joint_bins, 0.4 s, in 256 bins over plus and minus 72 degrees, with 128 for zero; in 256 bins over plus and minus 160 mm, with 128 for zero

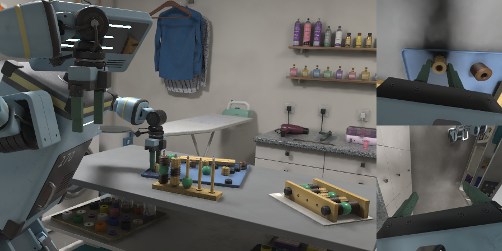R joints 40 123 19 118 135 -101 34, 308 -379 1193, 0 0 -100, 0 100 0, 110. L joints 108 112 -94 127 86 -78 -2, 267 520 875, 0 -1 -100, 30 95 0, 38. Torso joints 404. Base. Camera 644 -1252 1338, -13 98 -15, 99 14 4

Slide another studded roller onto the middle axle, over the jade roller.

128 128 128 128 128 128 128 255 129 128 132 129 130 124 129 57 128 128 128 128
